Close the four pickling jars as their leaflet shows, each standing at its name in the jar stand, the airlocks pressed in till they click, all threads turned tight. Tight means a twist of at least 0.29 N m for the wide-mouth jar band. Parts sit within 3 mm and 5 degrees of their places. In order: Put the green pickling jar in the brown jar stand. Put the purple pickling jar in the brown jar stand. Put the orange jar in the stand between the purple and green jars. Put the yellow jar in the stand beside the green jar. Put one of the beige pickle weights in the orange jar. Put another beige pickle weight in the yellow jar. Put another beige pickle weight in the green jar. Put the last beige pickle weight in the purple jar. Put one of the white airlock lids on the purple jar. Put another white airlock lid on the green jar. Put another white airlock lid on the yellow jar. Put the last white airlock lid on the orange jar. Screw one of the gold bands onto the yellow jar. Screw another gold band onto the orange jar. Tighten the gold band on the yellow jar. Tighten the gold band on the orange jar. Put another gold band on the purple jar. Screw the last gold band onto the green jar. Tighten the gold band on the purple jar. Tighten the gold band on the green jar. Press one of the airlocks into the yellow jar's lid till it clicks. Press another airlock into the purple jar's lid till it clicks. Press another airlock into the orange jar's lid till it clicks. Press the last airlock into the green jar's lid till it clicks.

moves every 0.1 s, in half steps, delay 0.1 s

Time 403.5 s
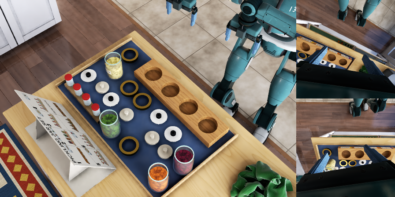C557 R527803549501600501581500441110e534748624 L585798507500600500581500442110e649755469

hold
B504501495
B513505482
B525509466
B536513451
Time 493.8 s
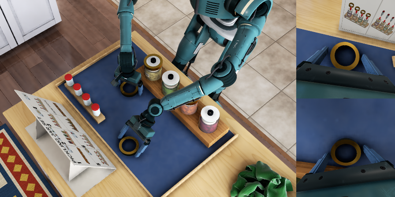C557 R468874507500600501410499544096e472792577 L471871429446570453434500575096e567804477

hold
hold
hold
L500498500
L500488500500496500500
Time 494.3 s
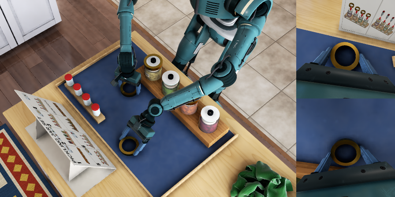C557 R468874507500600501410499544084e472792577 L471871429446570453434500575084e567804477

L504474500500490500500
L516458502500484500500
L532448506501480498500
L554440510501478498500
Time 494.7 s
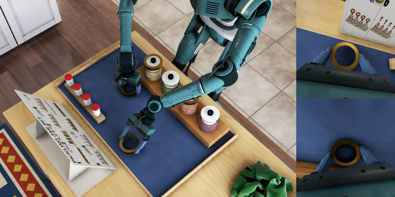C557 R468874507500600501410499544084e472792577 L475862430452571448426500568084e570799474

L571440516500478500500
L585444519500478500500
Re500498500 L590448521500476500500e571460477
L594450523501476498500
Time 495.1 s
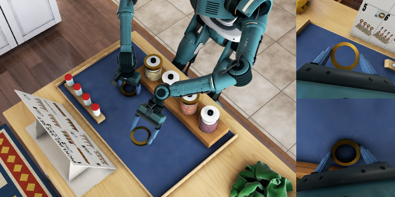C557 R468874507500600501410499544084e472792577 L492850434461570440416500555084e585790468

L596454523501478498500
L598458524503478499500
L598460524501476498500
L598460524501476498500
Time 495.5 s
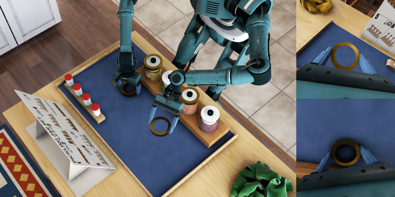C557 R468874507500600501410499544084e472792577 L513840440471570435408500540084e601785466

L600462525500478500500e570484503
L602468526501478498500e568482506
L603472526501476498500
L600478525501476498500
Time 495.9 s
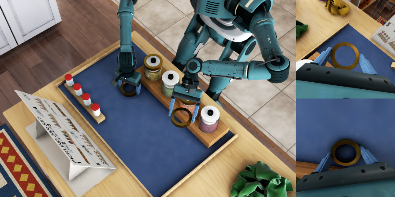C557 R468874507500600501410499544084e472792577 L534832445482570431403499524084e616783467

L594484523501476498500
L582494520501476498500
L568500517501478498500
L549508512503478499500
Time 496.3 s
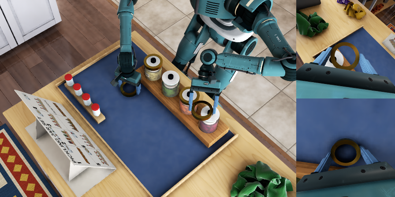C557 R468874507500600501410499544084e472792577 L552830450494570429400500507084e627784470

L531512508502478501500
L516510504500484500500
L506506502501492498500
hold
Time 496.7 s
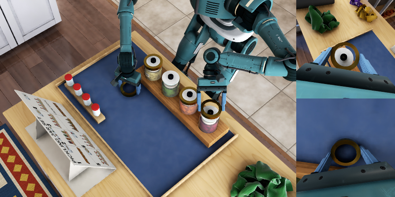C557 R468874507500600501410499544084e472792577 L556832451502570429400499496084e626785469

hold
L501508498
L501516498
L500524500
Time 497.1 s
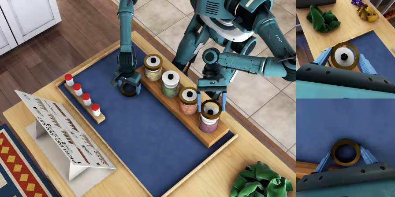C557 R468874507500600501410499544084e472792577 L556833451503571429400500496084e626785469

L499528502
L500524500e496498499
L500518500e496498499
L500512500
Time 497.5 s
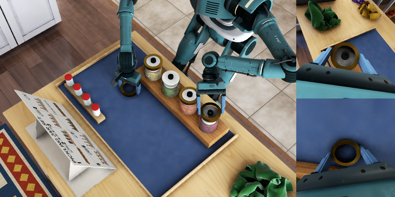C557 R468874507500600501410499544084e472792577 L556838451503571429400500495084e625786469

L500510500
L500506500500500500500
hold
hold
L500500500
